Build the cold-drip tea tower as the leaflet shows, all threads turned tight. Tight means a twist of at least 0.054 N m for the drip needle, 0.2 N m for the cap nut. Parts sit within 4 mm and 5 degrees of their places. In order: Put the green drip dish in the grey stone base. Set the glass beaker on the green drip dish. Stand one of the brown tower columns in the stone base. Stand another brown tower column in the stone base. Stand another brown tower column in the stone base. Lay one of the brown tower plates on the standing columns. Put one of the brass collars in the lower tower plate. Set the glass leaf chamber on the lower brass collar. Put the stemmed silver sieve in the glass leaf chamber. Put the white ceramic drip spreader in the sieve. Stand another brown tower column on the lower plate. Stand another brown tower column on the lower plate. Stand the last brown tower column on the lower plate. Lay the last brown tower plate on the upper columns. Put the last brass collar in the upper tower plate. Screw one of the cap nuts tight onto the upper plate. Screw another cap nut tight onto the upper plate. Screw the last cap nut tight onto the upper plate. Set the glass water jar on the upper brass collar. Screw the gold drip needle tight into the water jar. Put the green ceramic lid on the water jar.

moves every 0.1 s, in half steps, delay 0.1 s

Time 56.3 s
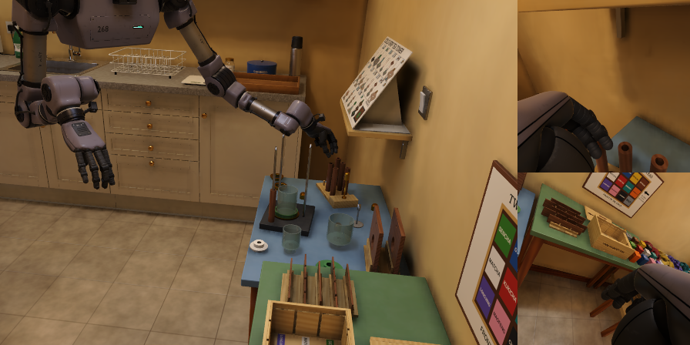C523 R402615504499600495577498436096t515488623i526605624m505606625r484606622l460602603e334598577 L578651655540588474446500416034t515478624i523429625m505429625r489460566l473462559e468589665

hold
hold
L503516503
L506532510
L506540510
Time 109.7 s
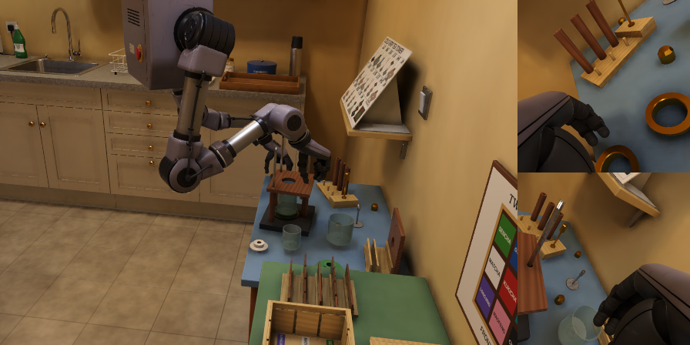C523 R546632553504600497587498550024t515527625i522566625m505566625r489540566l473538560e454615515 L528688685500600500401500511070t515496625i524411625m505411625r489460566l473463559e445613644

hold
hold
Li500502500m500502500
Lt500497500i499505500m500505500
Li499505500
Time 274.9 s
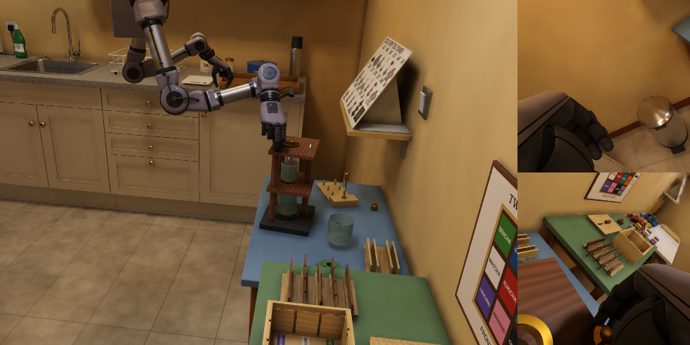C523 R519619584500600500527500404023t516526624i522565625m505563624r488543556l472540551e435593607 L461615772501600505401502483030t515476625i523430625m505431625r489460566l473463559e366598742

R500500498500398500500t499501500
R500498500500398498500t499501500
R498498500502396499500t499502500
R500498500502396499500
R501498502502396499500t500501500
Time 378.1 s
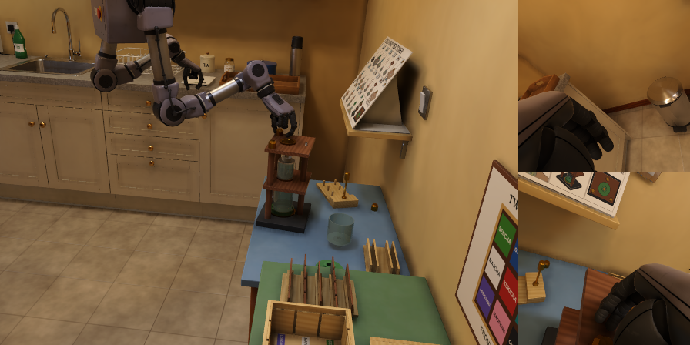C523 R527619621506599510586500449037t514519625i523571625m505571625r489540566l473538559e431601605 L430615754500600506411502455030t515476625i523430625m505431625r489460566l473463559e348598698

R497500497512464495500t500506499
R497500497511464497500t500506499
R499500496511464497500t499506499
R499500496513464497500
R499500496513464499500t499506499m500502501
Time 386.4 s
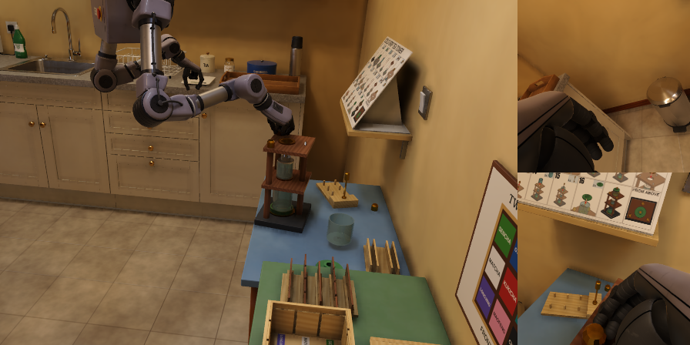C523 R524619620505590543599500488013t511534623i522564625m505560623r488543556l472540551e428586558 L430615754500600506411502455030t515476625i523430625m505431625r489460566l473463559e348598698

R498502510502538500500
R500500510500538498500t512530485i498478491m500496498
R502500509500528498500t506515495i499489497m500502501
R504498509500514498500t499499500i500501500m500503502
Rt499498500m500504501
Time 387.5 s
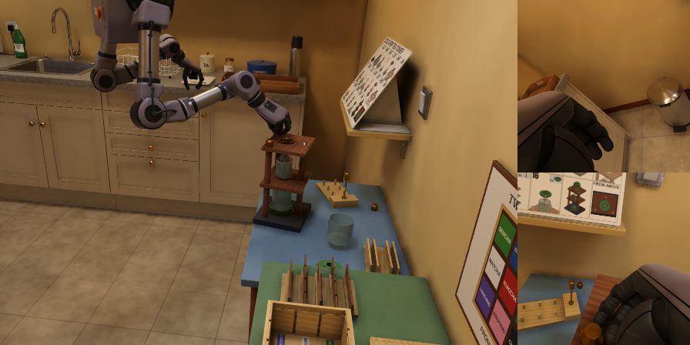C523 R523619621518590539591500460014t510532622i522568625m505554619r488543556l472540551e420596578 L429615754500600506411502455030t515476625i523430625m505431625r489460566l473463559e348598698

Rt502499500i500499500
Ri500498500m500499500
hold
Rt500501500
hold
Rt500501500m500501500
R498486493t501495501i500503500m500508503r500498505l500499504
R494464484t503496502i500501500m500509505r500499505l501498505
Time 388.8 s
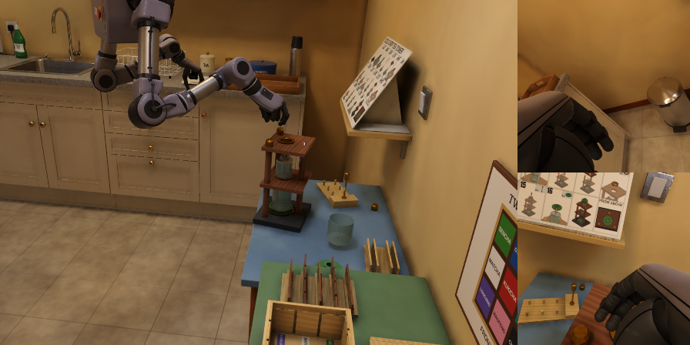C523 R518609618513592537595499468034t515522624i523572625m505571625r489541563l473538558e422590564 L430615754500600506411502455030t515476625i523430625m505431625r489460566l473463559e348598698

R465498518482468500500
R472504520482468500500
R479506519481468501500
R481508520481468501500
R481508518484468500500
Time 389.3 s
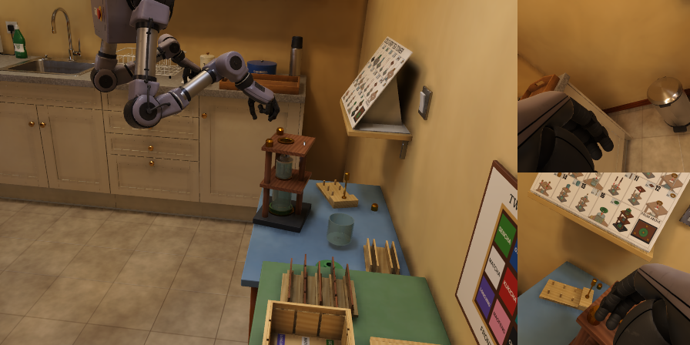C523 R508607622503598521600496501037t515521624i523573626m505573625r489540566l473538559e418594571 L429615754500600506411502455030t515476625i523430625m505431625r489460566l473463559e348598698

R479512519484468500500
R477516517484468498500
R473520518484466496500
R469524515483466496500
R471524516485470494500
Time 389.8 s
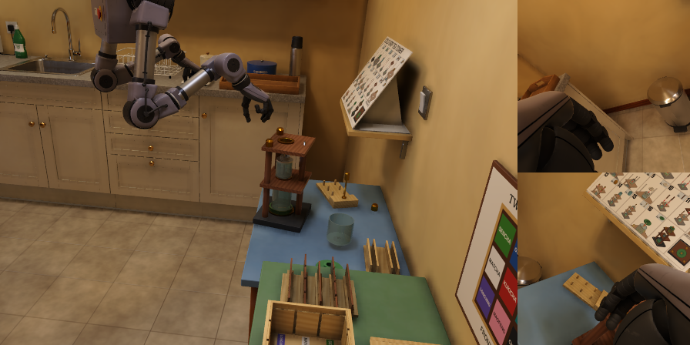C523 R502611626501600506595497531037t515521624i523573626m505573625r489540566l473538559e412597583 L430615754500600506411502455030t515476625i523430625m505431625r489460566l473463559e348598698

R476522515489476495500
R484514506493484496500
R493506502
hold
R500500500500500500500
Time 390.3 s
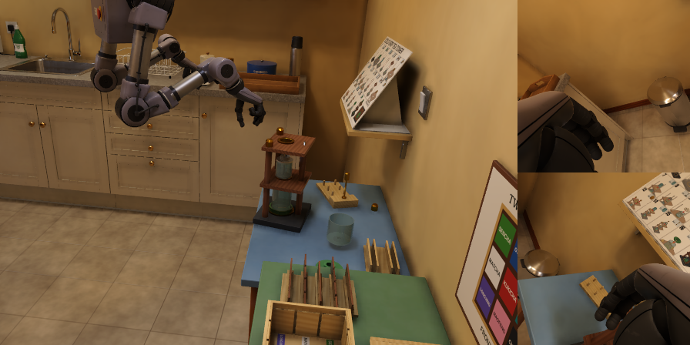C523 R496615629504600497587497549037t515521624i523573626m505573625r489540566l473538559e404598591 L430615754500600506411502455030t515476625i523430625m505431625r489460566l473463559e348598698

hold
B503501499
B510503496
B519506492
B528509487
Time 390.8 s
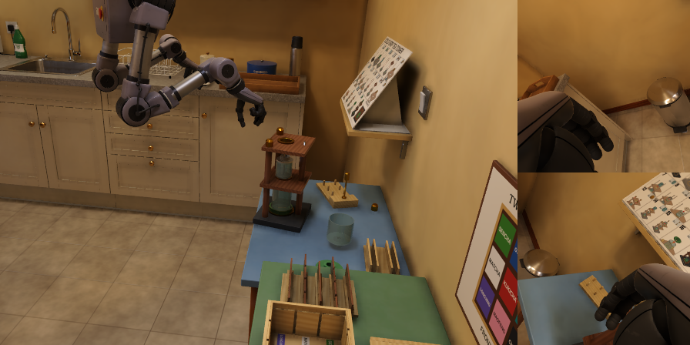C523 R498615629504600497588498548037t515521624i523573626m505573625r489540566l473538559e405598592 L432615755500600506410502456030t515476625i523430625m505431625r489460566l473463559e349598699

B537512483
B546514480
B552516477
B558517474
B562519472
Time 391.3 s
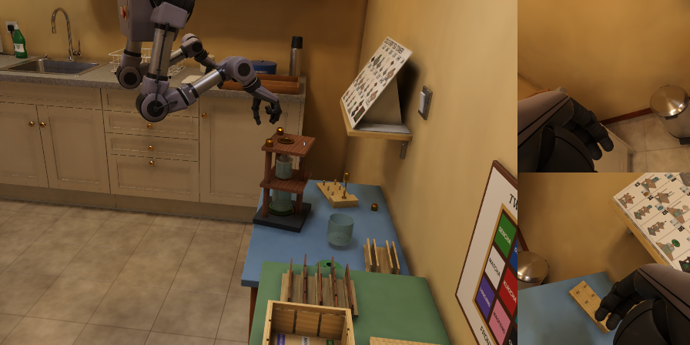C523 R513615638504600497591497541037t515521624i523573626m505573625r489540566l473538559e417598606 L457615769500600506407502462030t515476625i523430625m505431625r489460566l473463559e368598716

B564519472
B566520471
B566520471
B565520471
B562518472
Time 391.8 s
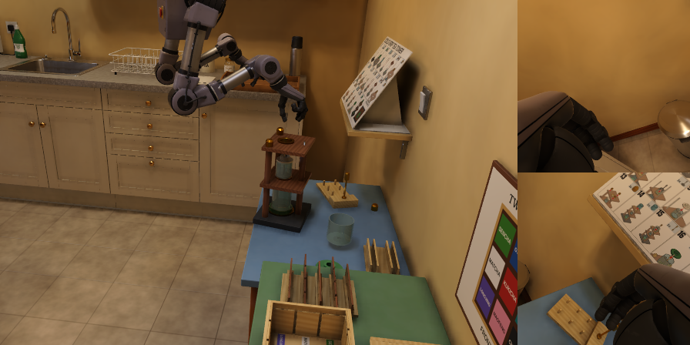C523 R538615650504600497595497531037t515521624i523573626m505573625r489540566l473538559e438598628 L496615786501600506404502472030t515476625i523430625m505431625r489460566l473463559e402598743

B558517474
B554516476
B546514480
B539512483
B530510486
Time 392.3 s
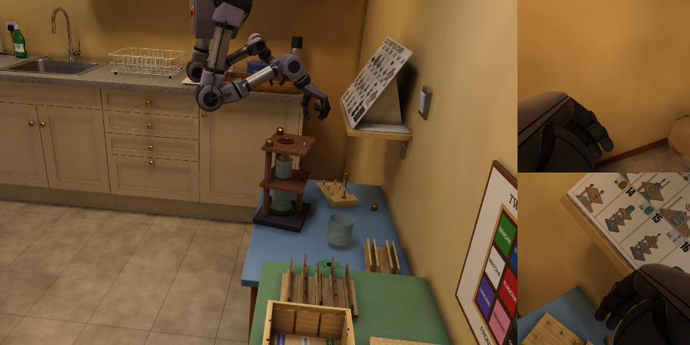C523 R559615657504600496597497523037t515521624i523573626m505573625r489540566l473538559e459598645 L529615796501600505402502481030t515476625i523430625m505431625r489460566l473463559e433598763

B521507490
B512504495
hold
hold
hold
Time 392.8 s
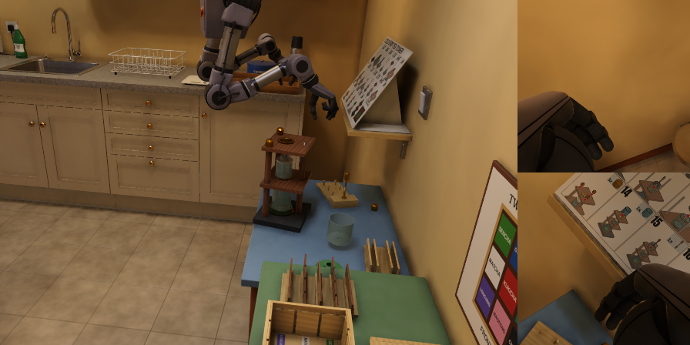C523 R565615659503600496598497520037t515521624i523573626m505573625r489540566l473538559e466598651 L539615799501600505401502483030t515476625i523430625m505431625r489460566l473463559e444598769

hold
hold
R500504500 L500504500
R500516500e500516500 L500516500e500516500
R500532500e500534500 L500532500e500534500
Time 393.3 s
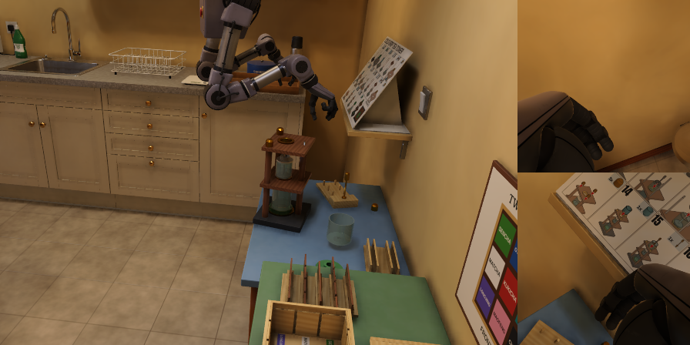C523 R565616659503600496598497520037t515521624i523573626m505573625r489540566l473538559e466598651 L538616798502600505401502483030t515476625i523430625m505431625r489460566l473463559e443598769

R500546500e498544500 L500546500e498544500
R500552500e496540499 L500552500e496540499
R500548500e496540499 L500548500e496540499
R500544500e500542500 L500542500e498542500
R500536500e502542500 L500536500e502542500
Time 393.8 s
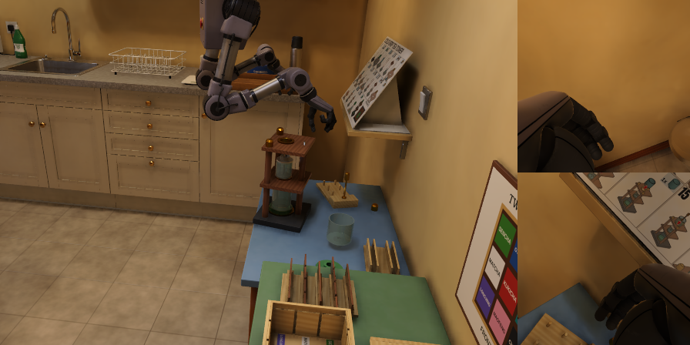C523 R565628659503600496598497520037t515521624i523573626m505573625r489540566l473538559e465608651 L538628798501600505401502483030t515476625i523430625m505431625r489460566l473463559e443608769

R500526500e506542500 L500526500e506542501
L500510500
hold
hold
hold
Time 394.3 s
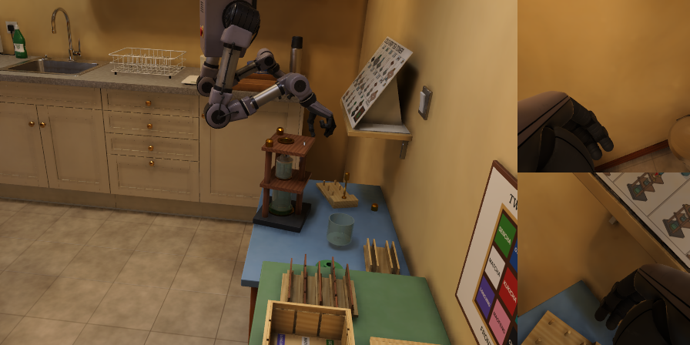C523 R565632659504600496598497520037t515521624i523573626m505573625r489540566l473538559e466616651 L539632799502600505401503483030t515476625i523430625m505431625r489460566l473463559e444616769

hold
R477516492
R452532484500502502500
R431552487505504503500
R430562501514506503500
R444566519524506504500
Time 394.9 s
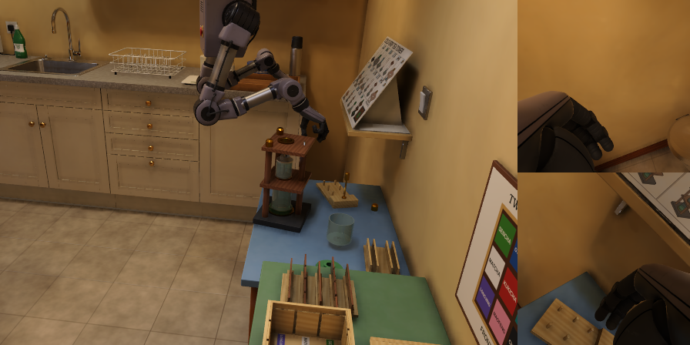C523 R557639657502600497598498519037t515521624i523573626m505573625r489540566l473538559e454611646 L538633798501600505401502483030t515476625i523430625m505431625r489460566l473463559e443616769

R463564534532508506500
R484556541534510504500
R495548544536512503500
R508540543536514503500
R516534541535514500500
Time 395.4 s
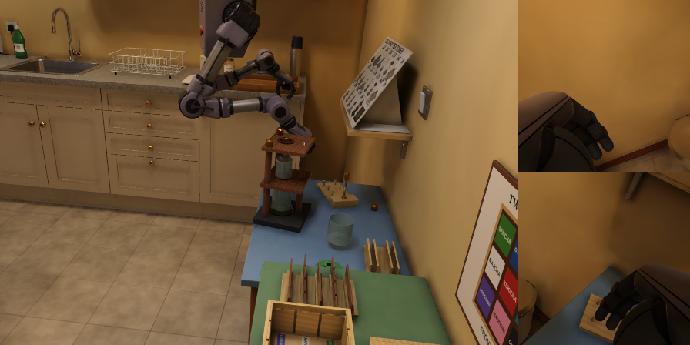C523 R548655666499597524599498511037t515520624i523573625m505573625r489540566l473538559e443605646 L538633799501600505401502483030t515476625i523430625m505431625r489460566l473463559e444616769

R525528541533516498500
R532524537533518498500
R544518530532520496500
R556512522529522491500
R571504512524524485500
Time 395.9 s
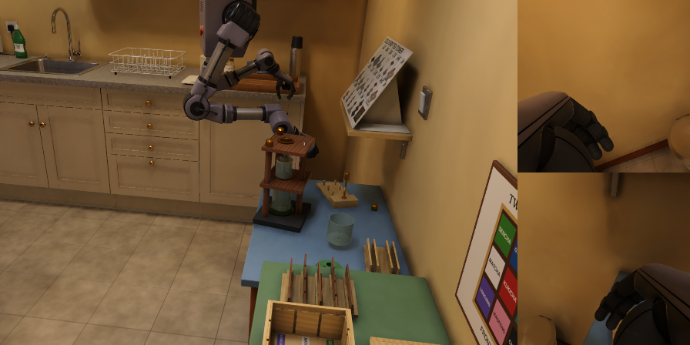C523 R555661677506585553600496494037t515520624i523573626m505573625r489540566l473538559e448609649 L538633799501600505401502483030t515476625i523430625m505431625r489460566l473463559e444616769

R582496500515524481500
R591488482502522476500
R595484468490518473500
R589484456477512476500
R586488451467510482500
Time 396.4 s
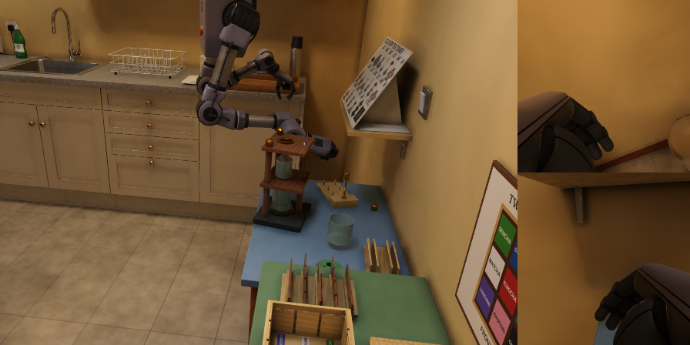C523 R579660676532576557594479474037t515520624i523573625m505573625r489540566l473538559e460614651 L538633799502600505401502483030t515476625i523430625m505431625r489460566l473463559e443616769

R584502445463508491500
R581516442463508501500
R571528437466512512500
R565538436470516519500
R556542434476518523500
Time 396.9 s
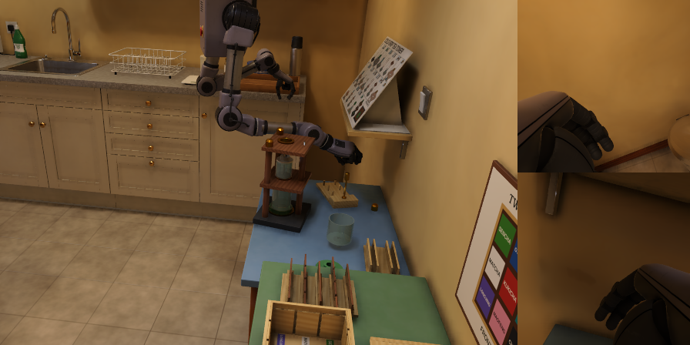C523 R600662660538587530592468476037t515520624i523573625m505573625r489540566l473538559e479618649 L538633798502600505401502483030t515476625i523430625m505431625r489460566l473463559e443616769

R548542434479522526500
R538540431483524529500
R531536434485526527500
R525530434487528526500
R520528437489528526500
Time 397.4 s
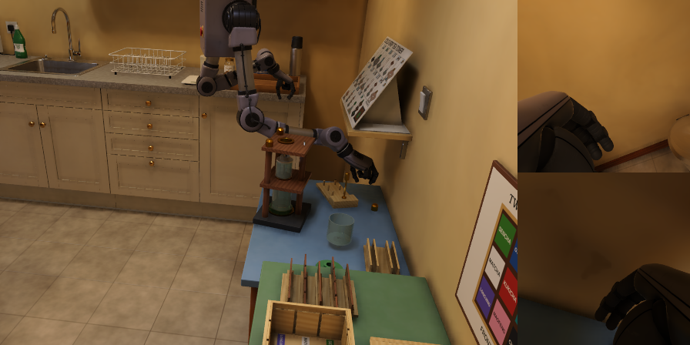C523 R612673642520597510591485462037t515520624i523573626m505573625r489540566l473538559e499617647 L538633798502600505401502483030t515476625i523430625m505431625r489460566l473463559e443616769

R520526437489528526500
R523522442492526523500
R530524456494518515500
R533524473496510507500
R521516489497504503500
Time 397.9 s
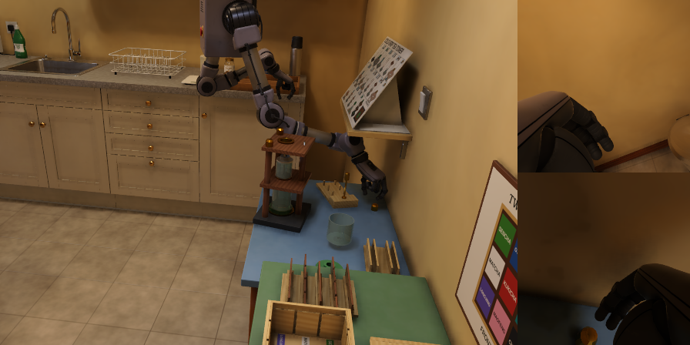C523 R617681626502600501582499443037t515520624i523573625m505573625r489540566l473538559e517612647 L538633798502600505401502483030t515476625i523430625m505431625r489460566l473463559e443616769

R507504498
hold
hold
hold
hold
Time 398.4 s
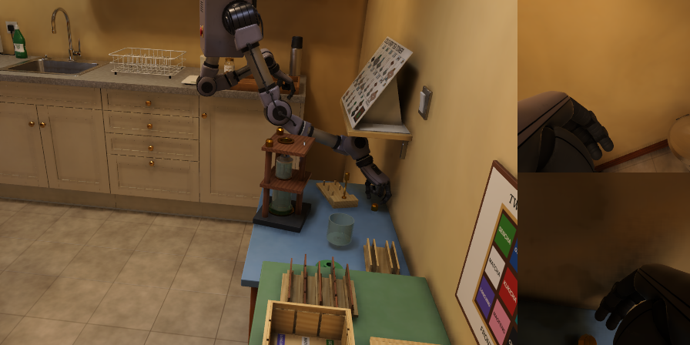C523 R620683625500600500581500441037t515520624i523573626m505573625r489540566l473538559e522610648 L538633798501600505401502483030t515476625i523430625m505431625r489460566l473463559e443616769

hold
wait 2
R498520500
R499538498
R498540500500502500500
R500532500
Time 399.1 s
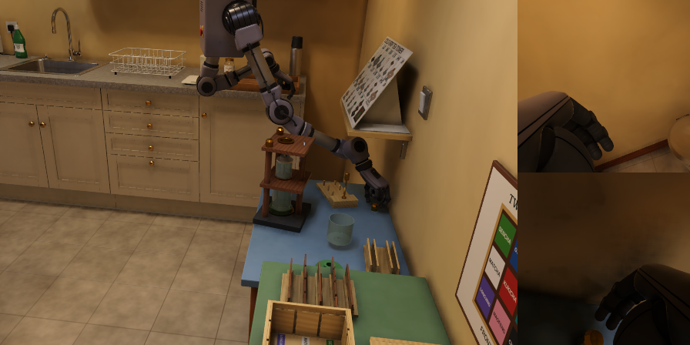C523 R619688625500600500581500441037t515520624i523573626m505573625r489540566l473538559e524609649 L538633799501600505401502483030t515476625i523430625m505431625r489460566l473463559e443616769

R500518500500500500500
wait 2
Rt500502500i500498500m500498500
Rt500505500i499495500m500495500
Ri499495500m500495500
Rt500504500i499494500m500495500
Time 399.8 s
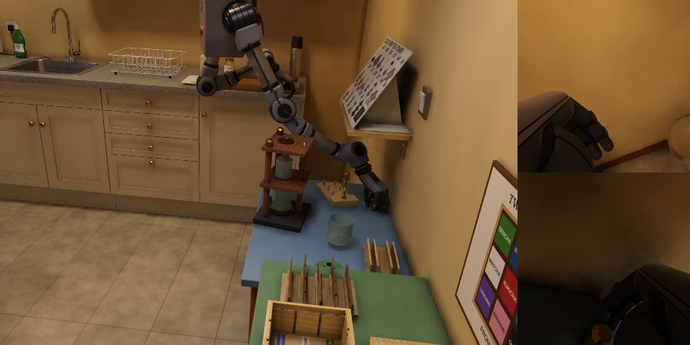C523 R619691625500600500581500441034t515522624i523571626m505571625r489540566l473538559e527608650 L538633799501600505401502483030t515476625i523430625m505431625r489460566l473463559e443616769

Rt500504500i499494500m500495500
Ri499494500m500495500
Rt500504500i499494500m500495500
Rt500499500i500499500m500494500
Rt501500500i500497499m500499499
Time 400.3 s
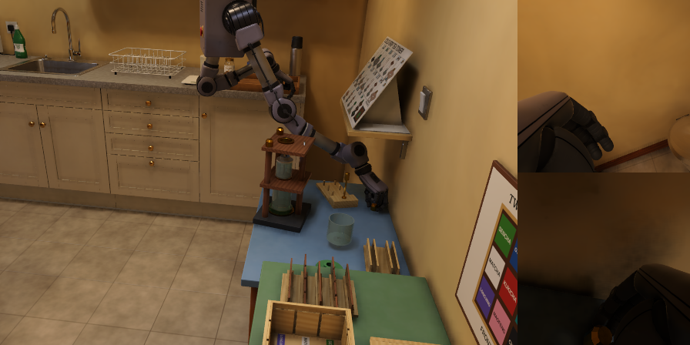C523 R619691625500600500581500441021t515527624i522564626m505563626r489540566l473538559e527608650 L538633798501600505401502483030t515476625i523430625m505431625r489460566l473463559e443616769

Rt501509498i500494498m500497498
Rt501516496i499492498m500496497r500500497l500500497
Rt501516496m500495498
R502498500i499491498m500494498r500500497
R502486500t502515496i499491497r500500497l500500498
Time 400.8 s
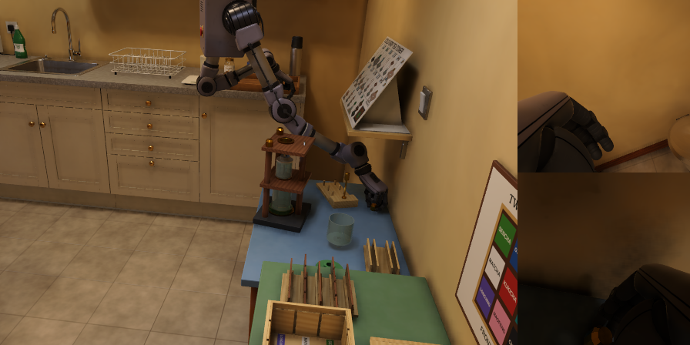C523 R619691625500600500581500441018t514528624i522562626m505562625r489540563l473538557e527608650 L538633799501600505401502483030t515476625i523430625m505431625r489460566l473463559e443616769

R500474500l500500498
R500470498t502516496i499491497r500500497l500500498
R500474498t502517495i499490497m500493497r500501497l500501498
R502482500t503519494m500492497l500501498
Rt503520493i499489496r500501498l500501498
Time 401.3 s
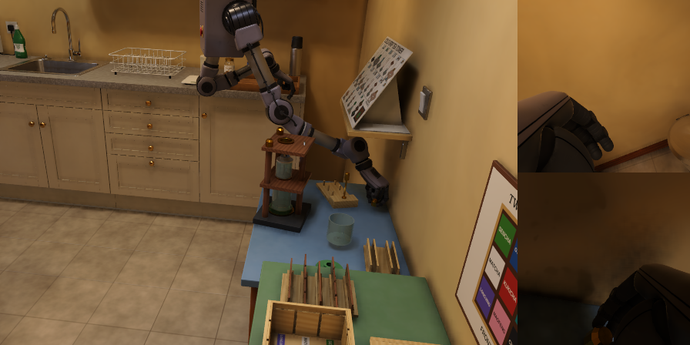C523 R620685624500600500581500441018t514528624i522562626m505561625r488541559l473538554e524610648 L538633798501600505401502483030t515476625i523430625m505431625r489460566l473463559e443616769

Rt503520494m500491496r500501498l500501498
Ri499488496
R498496500t502519494r500501499l500501499
R487482503
R476470513
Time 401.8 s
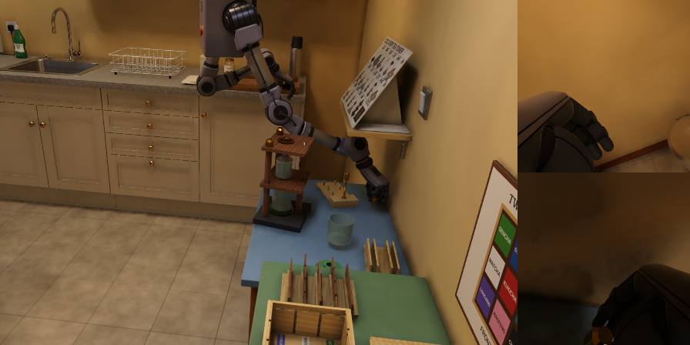C523 R619684625500600500581500441017t514529624i522562626m505561625r488542556l472540551e523610648 L538633799502600505401502483030t515476625i523430625m505431625r489460566l473463559e443616769

R490480541502500500500
R505498569507500498500
R491500584516500496500
R456500586524500494500
R433496580531502493500
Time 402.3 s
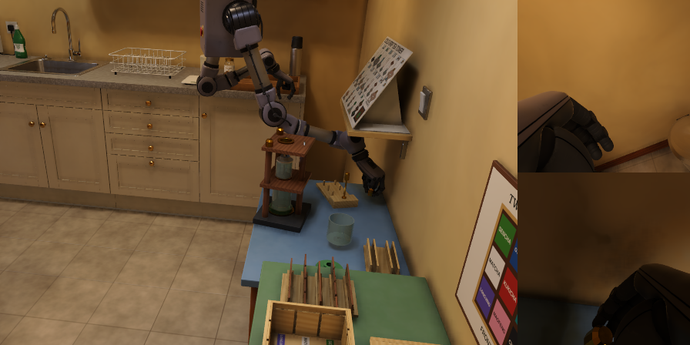C523 R617680638502600505581502441017t514529624i522562626m505561625r488543556l472540551e516613653 L539632799502600506401503483030t515476625i523430625m505431625r489460566l473463559e444616769

R431486580533502492500
R434472574532502494500
R431464569532502496500
R429454561532502496500
R431442553532500498500
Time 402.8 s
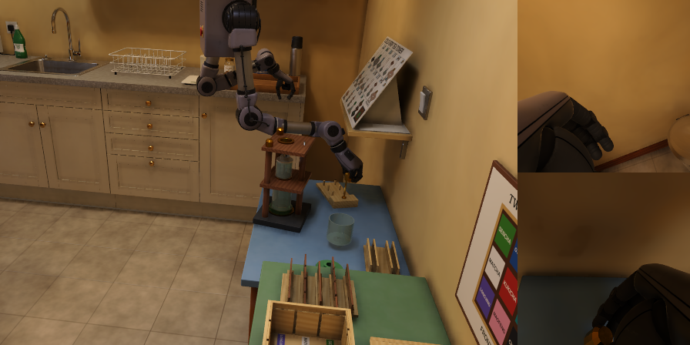C523 R599675659508594532580513441017t514529624i522562626m505561625r488543556l472540551e494618657 L538633799501600505401502483030t515476625i523430625m505431625r489460566l473463559e444616769

R436430540529496501500
R442422525524492504500
R447418497515486508500
R454420468505480514500
R467440434492480516500
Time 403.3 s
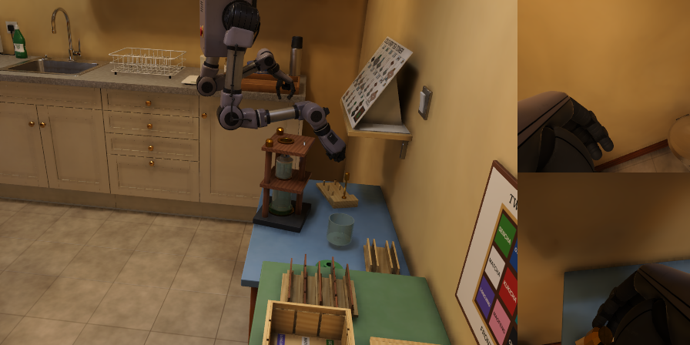C523 R582657668506585552582526449017t514529624i522562626m505561625r488543556l472540551e477618653 L538633799501600505401502483030t515476625i523430625m505431625r489460566l473463559e443616769

R479464410482484516500
R484478397476488515500
R487488396476492513500
R487494396477494509500
R486496398477494509500
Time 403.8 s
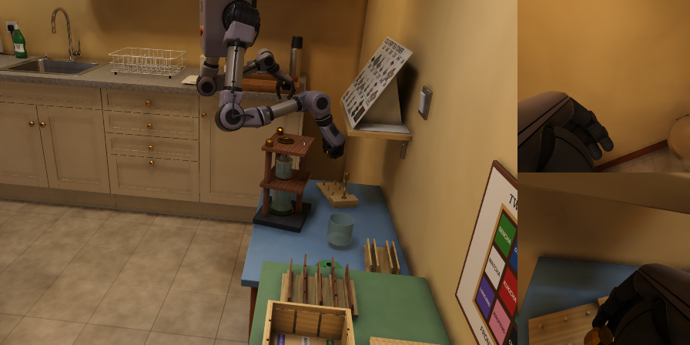C523 R575647645488592538584530455017t514529624i522562626m505561625r488543556l472540551e480609621 L538633799502600505401502483030t515476625i523430625m505431625r489460566l473463559e443616769

R484496397478494507500
R483498397480492507500t504519494m500492497
R476504399484486508500
R475508401487480511500
R483512409493472513500
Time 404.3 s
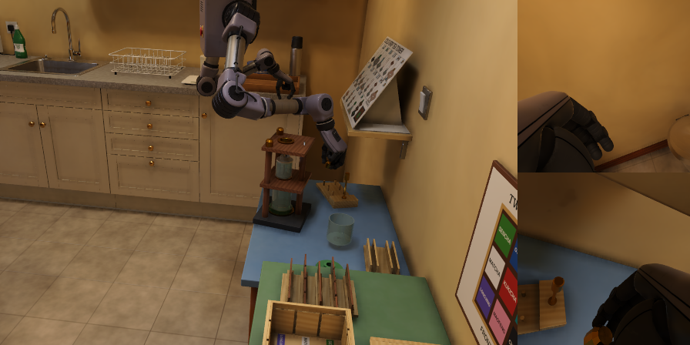C523 R570647617479596519586527456018t515529624i522562626m505561625r488543556l472540551e481583590 L538633799502600505401502483030t515476625i523430625m505431625r489460566l473463559e443616769

R498512417497468514500
R523502417498470510500
R547488413497474505500
R561476414496476499500
R565472421499478496500
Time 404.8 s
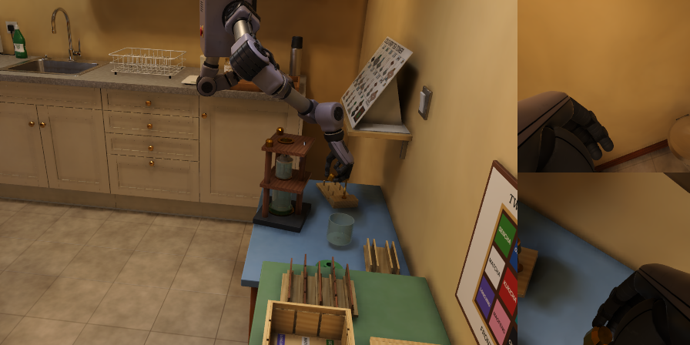C523 R572648593466594507591534478018t515529624i522562626m505561625r488543556l472540551e496553576 L538633798502600505401502483030t515476625i523430625m505431625r489460566l473463559e443616769

R566466432501474494500
R568466449506470493500
R560470476510468492500
R542482504513470491500t501520494
R515498524508480492500
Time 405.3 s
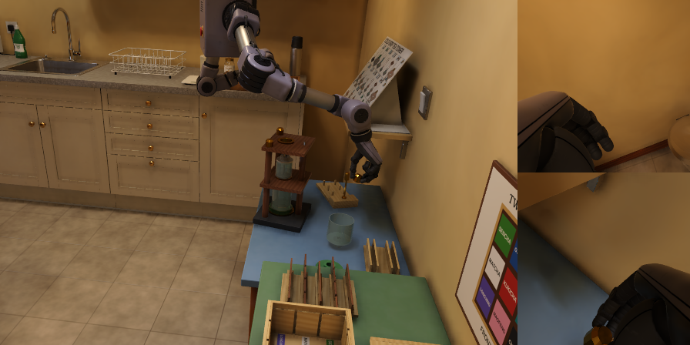C523 R587641578470595503595530499018t515529624i522562626m505561625r488543556l472540551e501564580 L538633798502600505401502483030t515476625i523430625m505431625r489460566l473463559e443616769

R489512534
R484512525
R494504509500500500500
hold
hold
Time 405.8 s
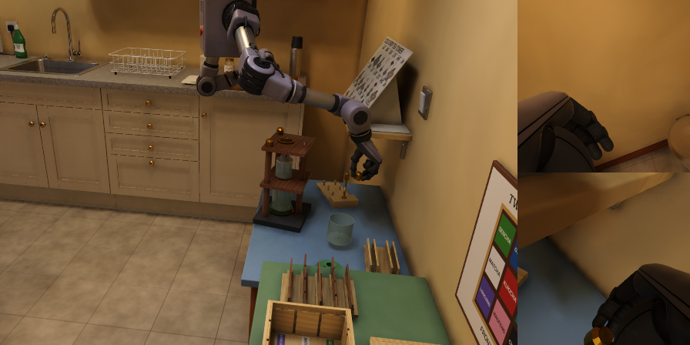C523 R589641583473596505596526512017t514529624i522562626m505561625r488543556l472540551e501564580 L538633799501600505401502483030t515476625i523430625m505431625r489460566l473463559e443616769

R500500500
B496498501
B490494504
B482489507
B475485509
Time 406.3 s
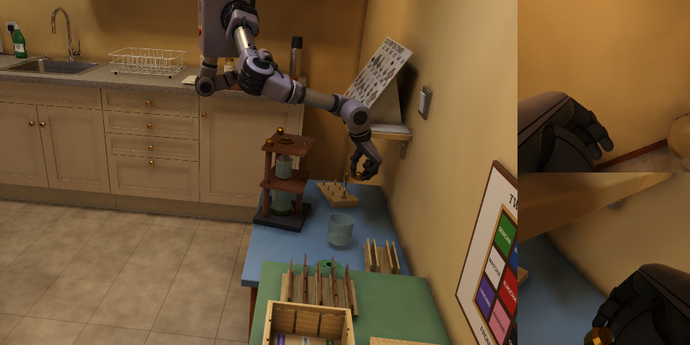C523 R588641582473596505596526513017t514529624i522562626m505561625r488543556l472540551e500564579 L536633797501600505402502483030t515476625i523430625m505431625r489460566l473463559e442616767

Rt504519494 B468482512
B462478514
B457475516
B453472518
B449469520
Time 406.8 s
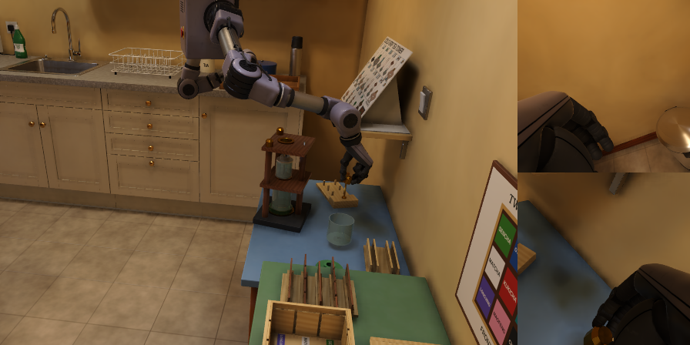C523 R578641573473596503595526518018t515529624i522562626m505561625r488543556l472540551e491564567 L514633785501600505403502478030t515476625i523430625m505431625r489460566l473463559e424616752

B444466521
B441464522
L499502498 B440464523
B439463524
B438463524
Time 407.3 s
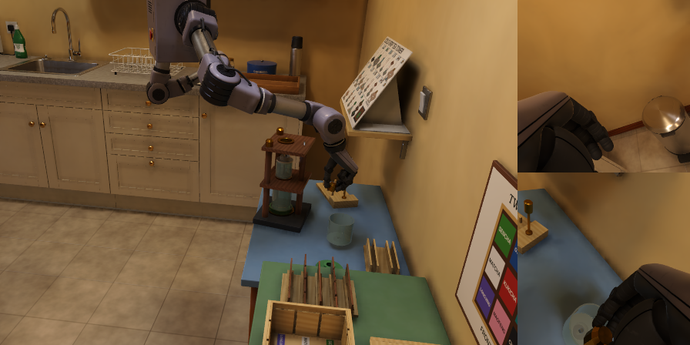C523 R562641559473596501593526525018t515529624i522562626m505561625r488543556l472540551e477564546 L482633765501600506405502470030t515476625i523430625m505431625r489460566l473463559e395616725

B440464522
B440464522
B442465522
B446468521
B451471519
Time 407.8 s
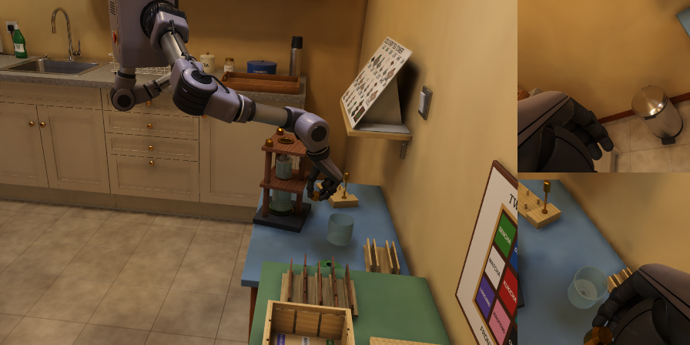C523 R547641541473596499591526533018t515529624i522562626m505561625r488543556l472540551e463564522 L450633740500600505408502462030t515476625i523430625m505431625r489460566l473463559e367616693

B455473517
Rt502520494 B460476515
B467480513
B472484511
B479488508
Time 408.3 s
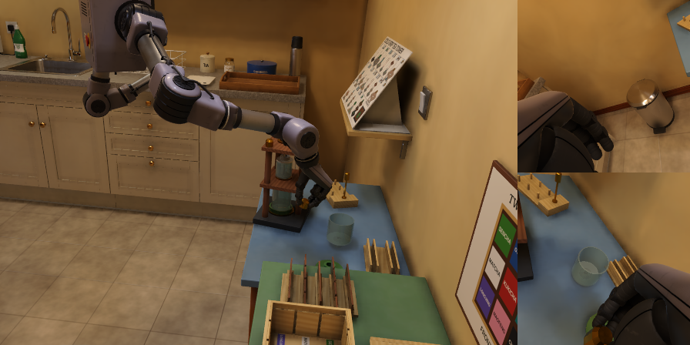C523 R539641530473596497589526538017t515529624i522562626m505561625r488543556l472540551e455564504 L430633722500600506410502457030t515476625i523430625m505431625r489460566l473463559e348616669

B487492505
B494496502
hold
hold
hold
